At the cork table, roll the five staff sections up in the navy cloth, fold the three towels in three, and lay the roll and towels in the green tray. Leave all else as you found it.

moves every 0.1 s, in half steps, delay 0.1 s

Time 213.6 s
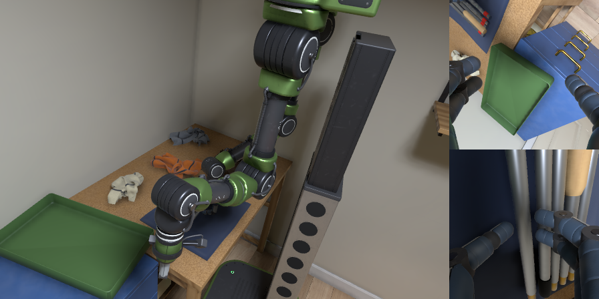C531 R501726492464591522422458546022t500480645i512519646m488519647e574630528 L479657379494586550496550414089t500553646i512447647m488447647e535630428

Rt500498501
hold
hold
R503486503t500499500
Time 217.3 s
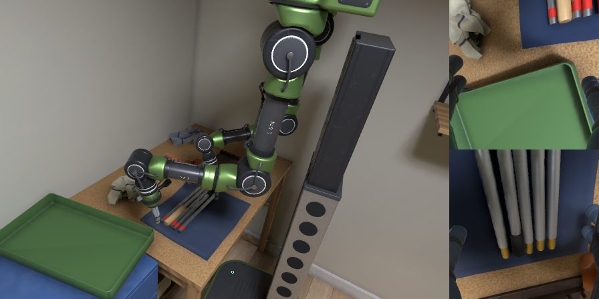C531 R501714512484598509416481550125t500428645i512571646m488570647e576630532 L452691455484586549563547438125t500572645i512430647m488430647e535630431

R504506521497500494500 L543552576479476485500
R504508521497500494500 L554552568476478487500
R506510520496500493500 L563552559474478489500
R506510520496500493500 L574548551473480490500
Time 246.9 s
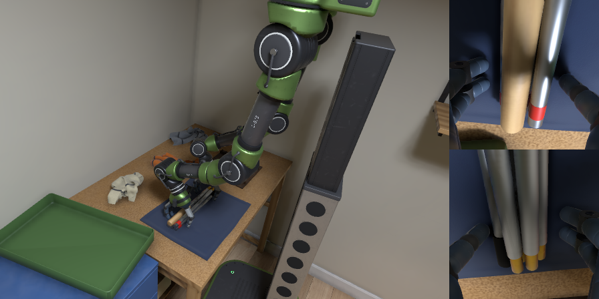C531 R505727519497600502414496551074t500454646i512545647m488545646e568629532 L478728475500600500586500449074t500547646i512455647m488455647e524629441

hold
hold
hold
hold
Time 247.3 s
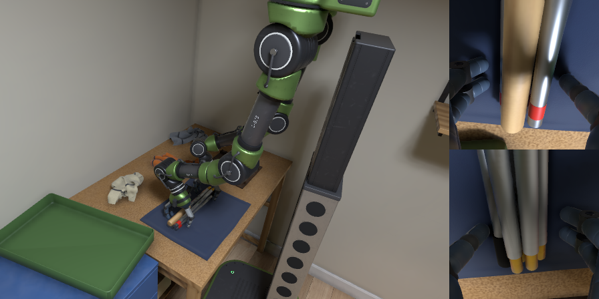C531 R505727519497600502414496551074t500454646i512545647m488545646e568629532 L478728475500600500586500449074t500547646i512455647m488455647e524629441

hold
hold
hold
hold
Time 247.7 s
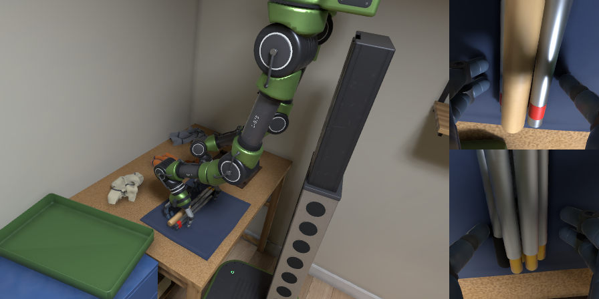C531 R505727519497600502414496551074t500454646i512545647m488545646e568629532 L478728475500600500586500449074t500547646i512455647m488455647e524629441

hold
hold
hold
hold
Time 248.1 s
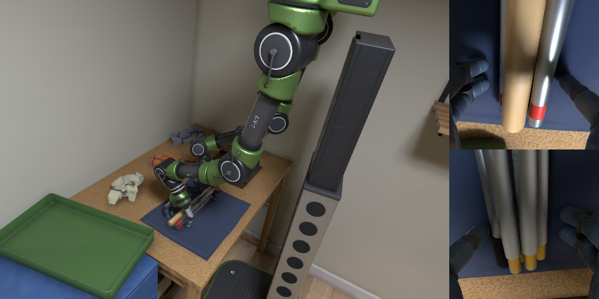C531 R505727519497600502414496551074t500454646i512545647m488545646e568629532 L478728475500600500586500449074t500547646i512455647m488455647e524629441

hold
hold
hold
hold
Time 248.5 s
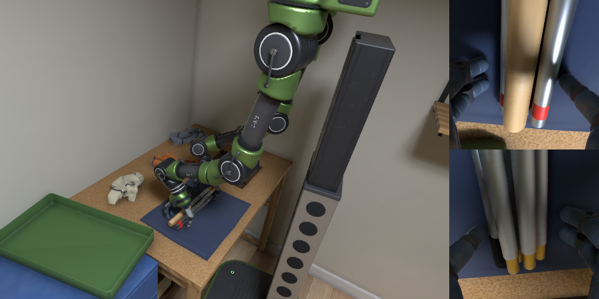C531 R505727519497600502414496551074t500454646i512545647m488545646e568629532 L478728475500600500586500449074t500547646i512455647m488455647e524629441

R501492499 L501492499
R501484499 L501482499501500501500
R501468499501500501500 L501466499501500504500
R501456501 L504452499503500506500
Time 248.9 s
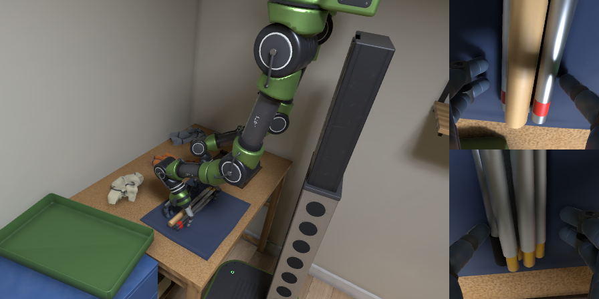C531 R505725519496600502414496551074t500454646i512545647m488545646e569630532 L478725475499600501586501449075t500547646i512455647m488455647e526629439

R500448503503500506500 L503442500506500508500
R497448503503500506500 L501440501506500508500
R499458501503500506500 L499450501506500508500
R496470501 L497466503
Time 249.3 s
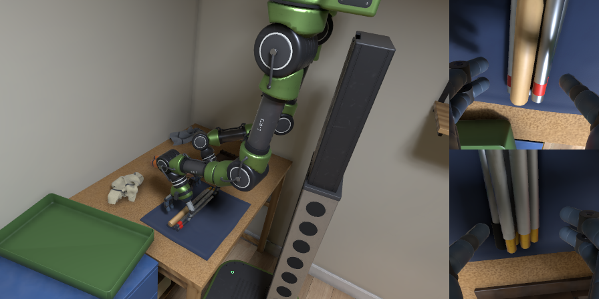C531 R504716519493600504414493551074t500454646i512545647m488545646e574630532 L478716475494600504586507449075t500547646i512455647m488455647e532630435

R499484501503500503500 L499482501501500504500
hold
hold
hold
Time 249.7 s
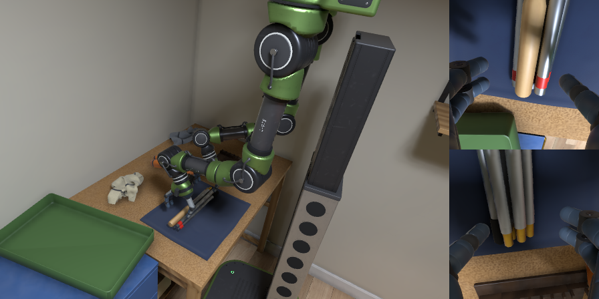C531 R504714520492600505414491551074t500454646i512545647m488545646e575630532 L478714476492600504586509449075t500547646i512455647m488455647e534630434

hold
R497500503t500503500i500496500m500496500 L496498501t500497500i500504500m500504500
R490498507499500499500t500511500i500488500m500488500 L489498506t500489500i500512500m500512500
R477498514t500511500i500488500m500488500 L476498513499500499500t500489500m500512500
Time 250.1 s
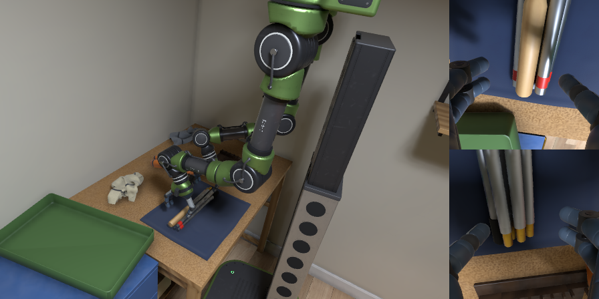C531 R504714520492600505414491551071t500455646i512543647m488543646e575630532 L477713476492600504586509449071t500545646i512457647m488457647e533630434

R468496521497500497500t500511500i500488500m500488500 L468500519t500489500i500512500m500512500
R458496528t500512500i500489500m500489500 L456500524499500496500t500488500i500511500m500511500
R452498534499500496500t500504499i500497500m500497500 L451498527499500496500t500496499i500503499m500503499
R449500537499500496500t500503500i500497500m500498500 L446498529499500496500t500497500i500503500m500503500
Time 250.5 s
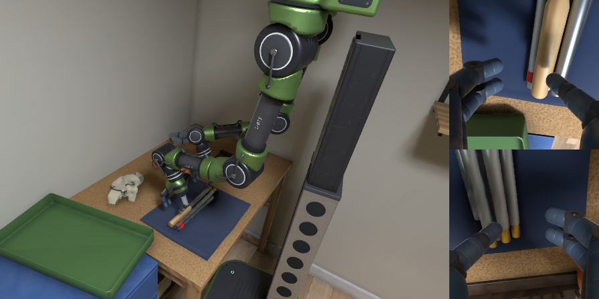C531 R498714524494600503414493551042t500470646i512529647m488529647e569630532 L471714479494600504586507449042t500530646i512471647m488472647e528629438

R449502537497500494500t500503500i500498500m500499500 L448502530496500496500t500497500i500502500
R451508536497500494500t500507499i500495499m500495499 L446510529496500496500t500493498i500505499m500505499
R452514534497500494500t500502500i500499500m500499500 L448516530497500494500t500498500i500501500m500501500
R455518531t500505498i500496499m500496499 L452522526497500494500t500496499i500504499m500504499
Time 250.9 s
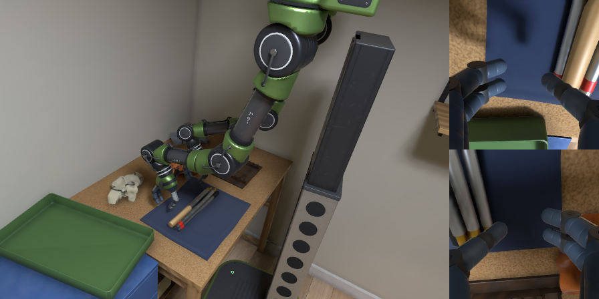C531 R488715531498600501414498551034t500475645i512526646m488526646e554626534 L461715485497600501586503449034t500526645i512474646m488475646e513625448

R462520527499500496500t500499500i500499500m500499500 L458522523t500501501i500499501m500499501
R473518521 L470518516497500497500t500497500i500503500m500502500
R483512514499500499500 L482510510t500501500i500500501m500500501
L493504504t500501500
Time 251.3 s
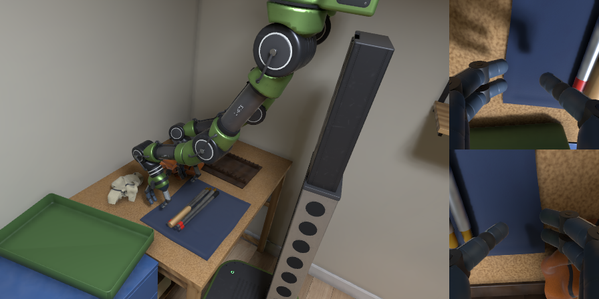C531 R482719535500600500414500551033t500474645i512525646m488525646e544622536 L454719488500600500586500449032t500524645i512476647m488475646e502620455

R499500501 Li500499500
hold
hold
hold
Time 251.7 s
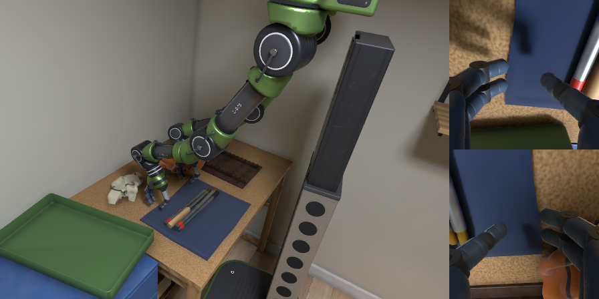C531 R482719535500600500414500551034t500474645i512525646m488525646e543622536 L454719488500600500586500449034t500526645i512475647m488475647e501619456

hold
R501504499 L501504499
R503516500e493514501 L501516499e494514503
R503530500e494532500 L501532499e496532501
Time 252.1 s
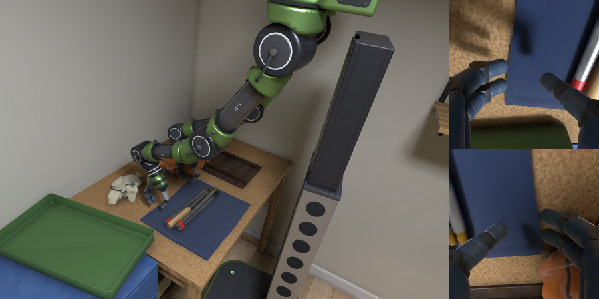C531 R482720535500600500414500551034t500474645i512525646m488525646e542622536 L454720488500600500586500449034t500526645i512475647m488475647e501619456

R503540500e497544500 L501540499e497546500
R501536499e496540501 L503536500e499540501
R501522499e494522500 Le496524501
Re494508500 L503508500
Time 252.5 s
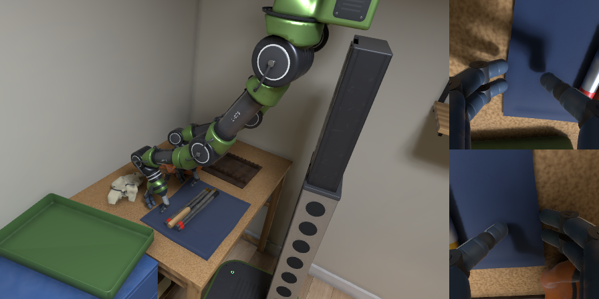C531 R482726535500600500414500551034t500474645i512525646m488525646e542629536 L454726488500600500586500449034t500526645i512475647m488475647e501626456

hold
hold
hold
hold
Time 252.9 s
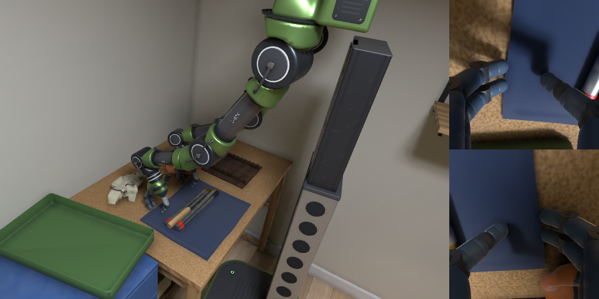C531 R482727535500600500414500551034t500474645i512525646m488525646e543629536 L454727488500600500586500449034t500526645i512475647m488475647e501626456

R497498500m500501500 L500498500i500501500m500501499
R496498499499500499500t500503500i500498500m500498500 L496498501t500499501m500501500
R492500497t500501500i500499500 L493500504500500497500t500499500
R489504497499500496500t500503500i500498500 L490504504499500496500
R492508497t500499500i500501500 L493506504
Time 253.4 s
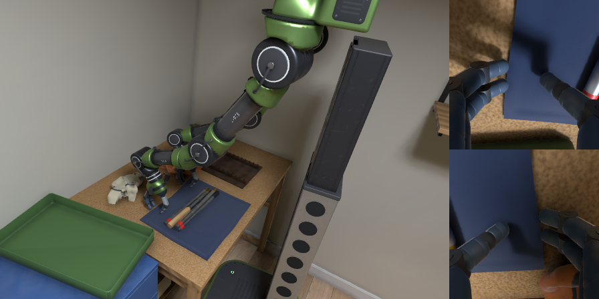C531 R481727535500600499414500551031t500476645i512524646m488524646e541629536 L453727489500600500586500449033t500525646i512476647m488476647e499625457

R496510499i500501500 L497508500
R501510499 L500508500
R503506500 L504506499
hold
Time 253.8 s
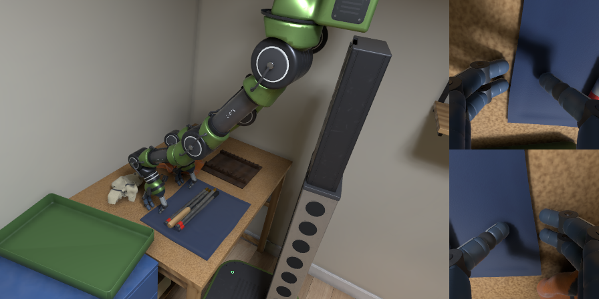C531 R479729535502600499414502551031t500475645i512524646m488524646e536626537 L452729489502600499586498449032t500525645i512476647m488476647e494621460

L504502499
Rt500499501
Lt500501501
hold
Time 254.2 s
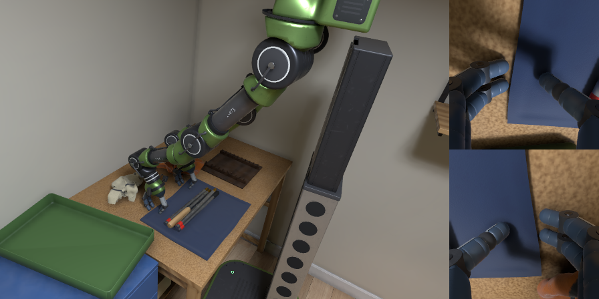C531 R479729535502600499414502551031t500476645i512524646m488523646e535626537 L452729489502600499586498449032t500525645i512476647m488476647e493621461

hold
R504502499t500504500i500496500m500496500 L506502497t500496500i500505500m500506500
R507502496t500505500 L507502496t500495500
R510502496i500496500 L510502496i500505500m500506500
R508502497t500505500i500496500m500496500 L510502496t500495500i500505500m500506500
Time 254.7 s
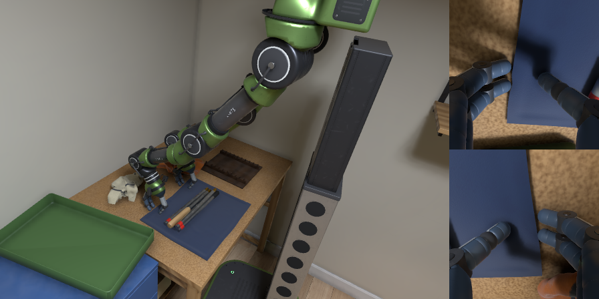C531 R480729534502600499414503551027t500477645i512522646m488521646e535626537 L452729489502600499586498449026t500523645i512479647m488480647e494621460

R507502496t500504500i500496500 L510502496t500496500i500505500m500506500
R507502496t500504500i500496500m500496500 Lt500496501i500505500m500506500
R507502496t500504500i500496500m500496500 L508502497t500496501i500505500m500506500
R508502497t500504500i500496500 L510502496t500495500i500505500m500506499
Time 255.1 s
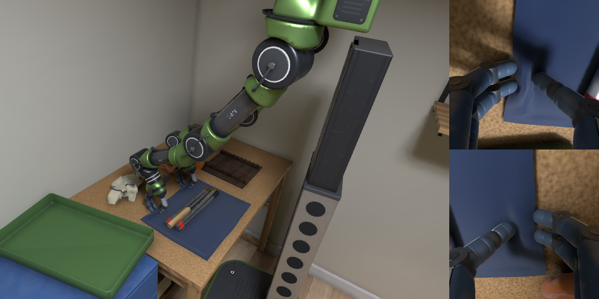C531 R481729534502600499414502551018t500482645i512517646m488517646e537627536 L453729488502600499586498449015t500518645i512484647m488486647e496623459

R508502497t500504500i500496500m500496500 L510502496t500494500i500505500m500506500
R510502496t500504500i500495500m500496500 L507502496t500495500i500506500m500506500
Rt500504500i500495500m500496500 L506502497t500495500i500506500m500506500
Rt500504500i500495500m500496500 Lt500500499i500506500m500508499
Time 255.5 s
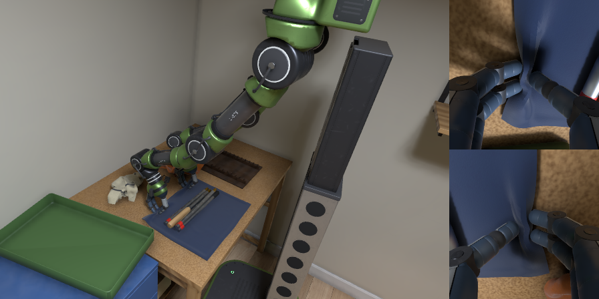C531 R482729533502600499414502551009t500487645i512513646m488513646e539628536 L454728488502600499586498449005t500513646i512490647m488492648e498624458

Rt500504501i500495500m500496500 Li500506499
Rt500499500i500494499m500495500 Li500507499
Ri500493499m500495500 Lt500494498i500504498m500507496
Ri500493499m500495500 Lt500486495i500508496m500513494
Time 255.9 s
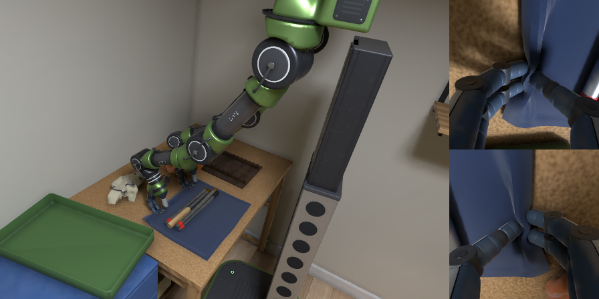C531 R482728533502600499414502551005t500488646i512511648m488510647e540628536 L454728488501600499586499449003t500515645i512496647m488494648e498624458

Ri500492499m500494500 Lt500479490i500513492m500518490
Ri500497499m500494500 Lt500478489i500515492m500519490
Rt500500501m500494499 Lt500479490
Rt500508497i500490496m500493497
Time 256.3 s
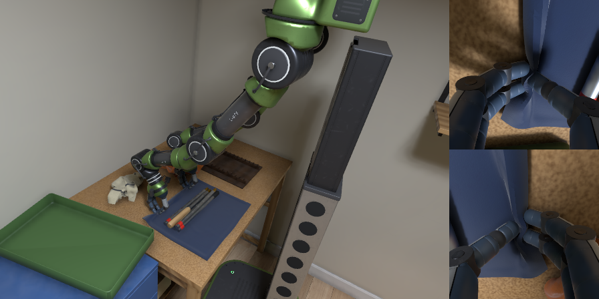C531 R482728533502600499414502551003t500486645i512509648m488504648e540628536 L455729488502600499586498449000t500512644i512497646m488496647e498625457

Rt500516493i500483493m500488493
Rt500522489i500479490m500484491
hold
Rt500520490
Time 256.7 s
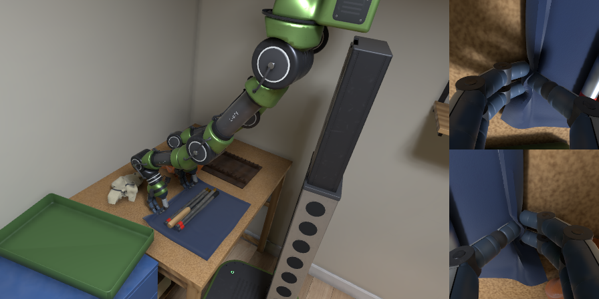C531 R482729533502600499414502551000t500488645i512503646m488503646e540628536 L455729488502600499586498449000t500512644i512497646m488496647e498625457

hold
hold
R503498500501500501500 L504498499
R504494499 L506492497501500501500
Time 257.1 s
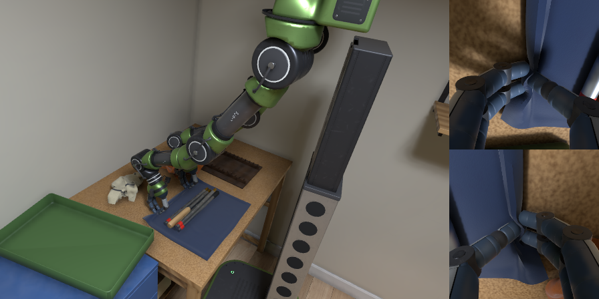C531 R482729533502600499414502551000t500488644i512503646m488503646e540628536 L455729488502600499586498449000t500512644i512497646m488496647e498625457

R507486496503500506500 L507484496504500504500
R511476494504500507500 L510476496504500507500
R516468493506500511500 L513468493506500511500
R517462491506500511500 L517464491506500511500
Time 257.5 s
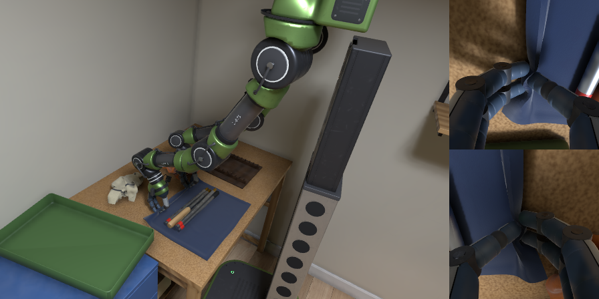C531 R483726532499600501414499551000t500488644i512503646m488503646e544630535 L455726487499600501586501449000t500512644i512497646m488496647e503628454

R521462490506500511500 L520462489506500511500
R520462489506500511500 L521462487506500511500
R524466487507500510500 L523466486507500513500
R524468487509500511500 L525468486509500511500
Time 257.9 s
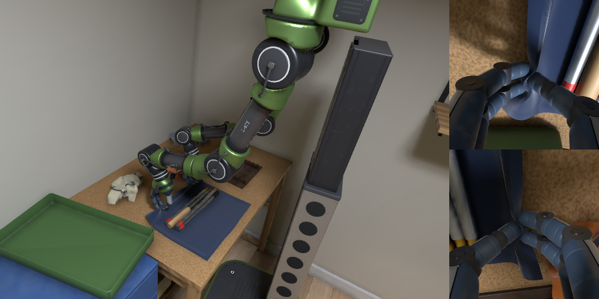C531 R486720531492600504414491551000t500488644i512503646m488503646e556634534 L458720486492600505586509449000t500512644i512497646m488496647e514633447

R527470484507500513500 L527470484509500511500
R531472483507500513500 L530472481506500511500
R532474481507500513500 L532474481507500513500
R534478480507500513500 L534478480507500513500
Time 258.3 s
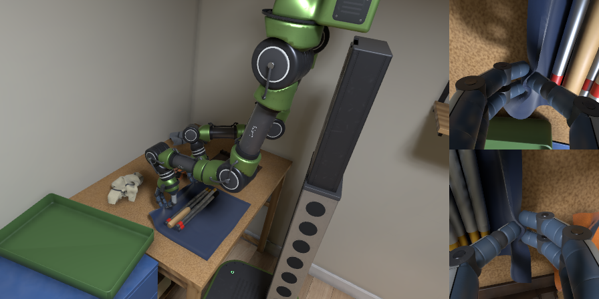C531 R490714528485598509415483550000t500488644i512503646m488503646e566637532 L463715483485599509585517450000t500512644i512497646m488496647e524636440

R534480480509500514500 L534480480509500514500
R537484480510500516500 L535482479510500516500
R538486479510500518500 L538486479510500518500
R538490479510500518500 L538490479510500518500
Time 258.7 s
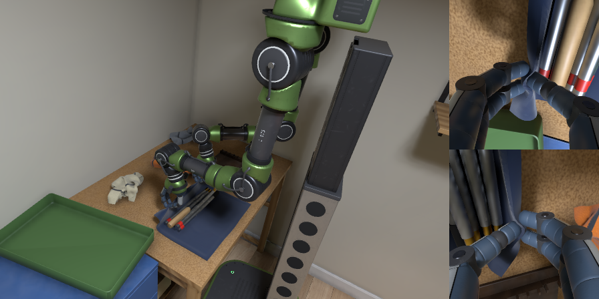C531 R496711525477596514417473549000t500489644i512503646m488503647e577638532 L468711480477596514583527451000t500511644i512496646m488496647e535638433

R538494479510500518500 L539494477510500518500
R538498479510500518500 L539498477510500518500
R539500477509500517500 L539500477511500517500
R539500477509500517500 L538500479511500517500
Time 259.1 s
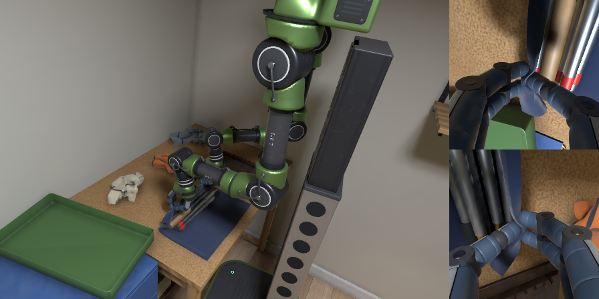C531 R503710521466592521421460547000t500489644i512503646m488503647e591637535 L475710475466592520579540453000t500511644i512496646m488496647e549637423

R539502477509500517500 L538502479511500517500
R538506479510500518500 L538506479510500518500
R535512481510500516500 L535512479509500517500
R531514483509500514500t500519491 L530514481507500516500
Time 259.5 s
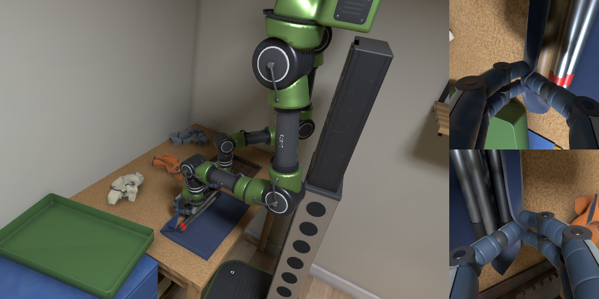C531 R508711518458587525425451545000t500489644i512503646m488503647e597636538 L480711472458587525575549456000t500511644i512496646m488496647e557635417

R521512487506500511500 L523512486506500511500
R516510493504500507500 L514508491506500508500
R507504496501500504500 L507504496
hold
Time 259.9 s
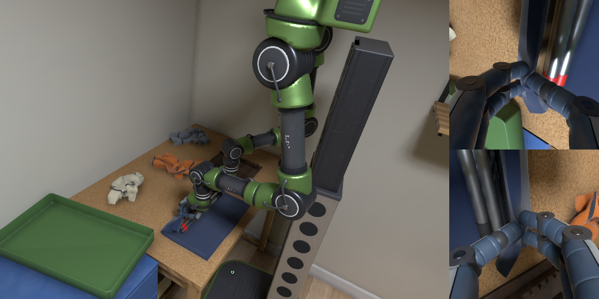C531 R511713516453583529428445543000t500489644i512503646m488503647e601635541 L484713470452583528572556458000t500511644i512496646m488496647e563632412

hold
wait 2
R504504499501500501500 L504502499
R506508497 L507506496501500501500
R511514494503500503500 L513514493501500504500
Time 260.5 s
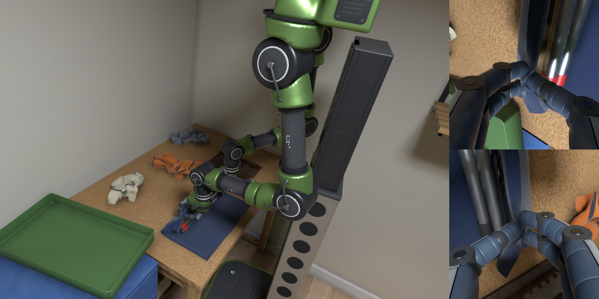C531 R511713515452583529429444543000t500489644i512503646m488503647e601635542 L484713470452583529571556458000t500511644i512496646m488496647e563632411

R516518493501500504500 L517518491503500506500
R516518493501500504500 L517518491
R511514494501500504500 L514514491
R507506496
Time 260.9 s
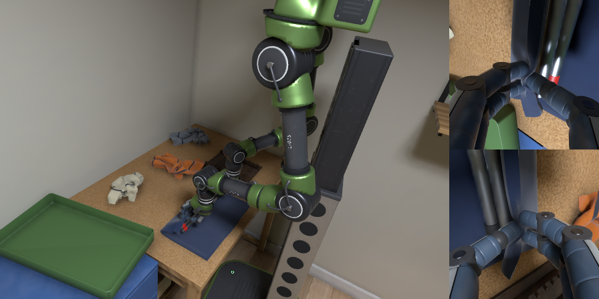C531 R514716514450582530430442542000t500489644i512503646m488503647e602635544 L486716469450581530570558459000t500511644i512496647m488496647e565631409

hold
hold
hold
hold
hold
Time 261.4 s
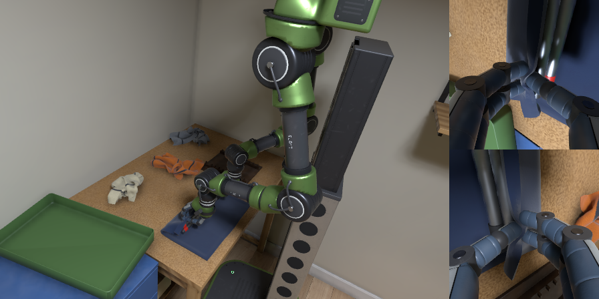C531 R514717514450581530430441542000t500489644i512503646m488503647e602635544 L487717468450581530570558459000t500511644i512496647m488496647e566631409

Rt500515493i500488494m500488493 Lt500485492i500512493m500514492
Rt500501498i500504498m500503498 Lt500499498i500497498m500499497
Rt500485501i500520500m500519500 Lt500515501i500480500m500482499
Rt500479502i500524501m500525501 Lt500521502i500479501m500477500
Rt500480502i500523501m500524501 Lt500521502i500477501m500476500
Rt500490501i500513500m500513500 Lt500510501i500487500m500487500
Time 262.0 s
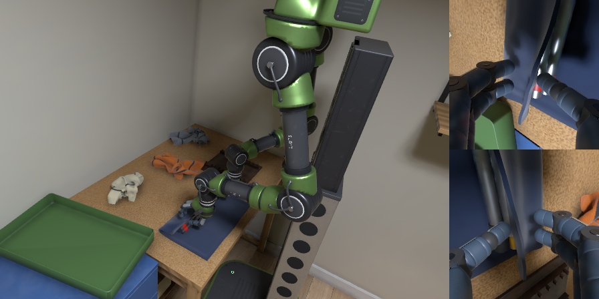C531 R514717514450581530431441542031t500474645i512522647m488522647e602635544 L487717468450581530570558459031t500526645i512478647m488478647e566631409

Rt500497500i500505500 Lt500503500i500494500
hold
hold
R501498499500500497500 L503498500499500499500
R503496497497500494500 L504496499499500496500
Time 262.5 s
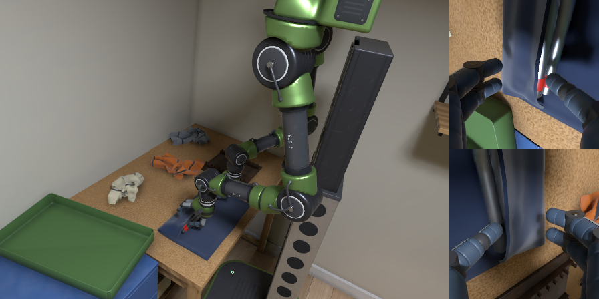C531 R514717514450581530430441542045t500468646i512531647m488531647e602635544 L487717468450581530570558459046t500532646i512469647m488469647e566631409

R504494496494500492500 L507494496494500492500
R507494496493500487500 L511494494493500487500
R513494493490500484500 L514494491490500484500
R516494493490500482500 L514494491489500483500
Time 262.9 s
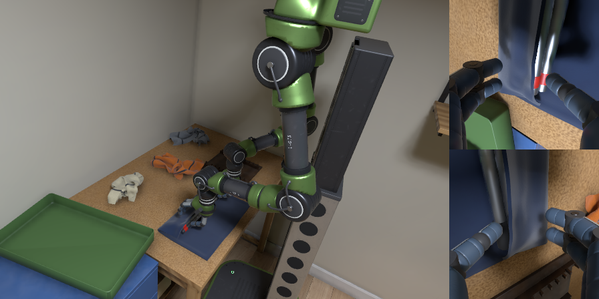C531 R515716513454585527427447543045t500468646i512530647m488531647e602635543 L488716468454585527573553457046t500532645i512469647m488469647e565631409

R517494491490500482500 L514494491490500482500
R514490494490500482500 L513490493490500482500
R511486494489500483500 L511486494490500482500
R508482494489500483500 L510480496489500483500
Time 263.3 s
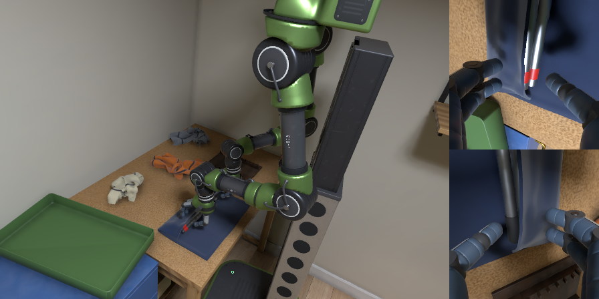C531 R518714512465591521422459547045t500468646i512530647m488531647e601635541 L491715466465591521578541454046t500532645i512469647m488469647e563632412

R506478494490500484500 L507478496490500484500
R503480497493500487500 L506480497493500487500
R503484500496500490500 L501484499496500490500
R503490500 L501490499497500494500
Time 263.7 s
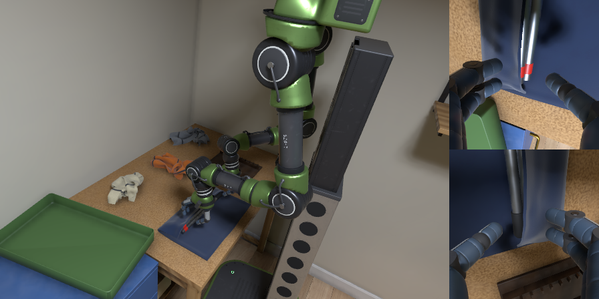C531 R519711511472594517419467548045t500468646i512530647m488531647e600635540 L492712465472594517581533452046t500532645i512469647m488469647e561633413

L500494500497500497500
L503498500
hold
hold
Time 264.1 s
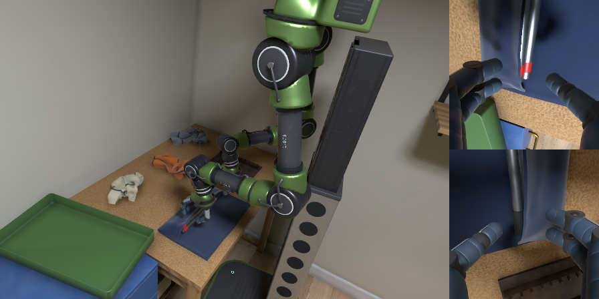C531 R519711511474595516418469549045t500468646i512530647m488531647e599636539 L492711465474595516582531451046t500532645i512469647m488469647e560634414

L500500500
hold
hold
L500500500
hold
L500500500
hold
L500500500
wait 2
R499500501499500499500t500492500i500508500m500508500 L499500501t500508500i500492500m500492500
R496500501t500484500i500517500m500517500 L496500504499500499500t500517500i500483500m500483500
